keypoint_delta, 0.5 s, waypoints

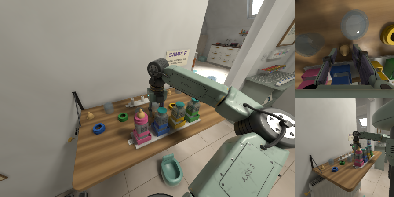R 44 372 400, 1 100 1, 96 -1 27, 44. Base. Camera 406, 0 57 82, 100 0 0

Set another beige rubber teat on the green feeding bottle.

R499510501501500499501500499 B500500500
